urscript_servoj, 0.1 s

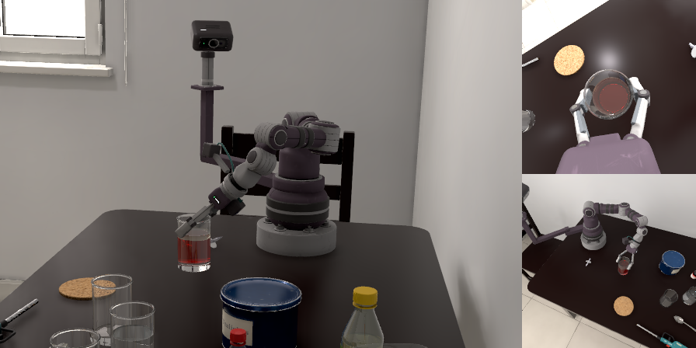R joints -68 87 -97 68 -72 39 -38, 316 71 109, 33 -62 -71, -88 -47 0, 59. Camera 1112 1249 526, -61 -76 -22, -78 62 3
servoj([-1.1845, 1.5130, -1.6929, 1.1940, -1.2621, 0.6730, -0.6613])
rq_move(92)

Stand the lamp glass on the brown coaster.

servoj([-1.1062, 1.5921, -1.8028, 1.2596, -1.1583, 0.4033, -0.9717])
rq_move(119)
